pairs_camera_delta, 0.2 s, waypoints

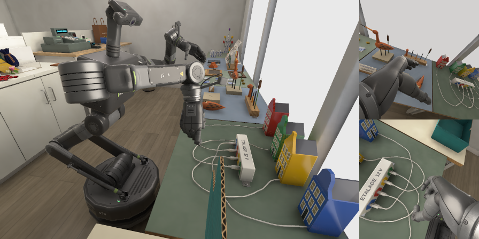R 81 57 634, 30 64 71, -24 77 -60, 29, tips 16 16 107, 16 78 108, 7 44 74, -10 40 66, -21 39 60. L 91 -350 1005, 18 89 -41, -96 8 -26, 96, tips 15 12 123, 21 -106 124, 4 -106 125, -13 -107 122, -28 -104 102. Base. Camera 456, 1 -88 -48

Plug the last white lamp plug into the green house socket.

R: position x=-24 y=-23 z=+9 rotation rx=-0.5 ry=+1.2 rz=-0.7 grip=-1 thumb thumb_x=+0 thumb_y=+0 thumb_z=+0 index index_x=+0 index_y=+0 index_z=+0 middle middle_x=+0 middle_y=+0 middle_z=+0 ring ring_x=+0 ring_y=-1 ring_z=-1 little little_x=+0 little_y=+0 little_z=+0 | L: position x=+0 y=+0 z=+0 | base forward=+0 left=+0 turn_left=+0.0
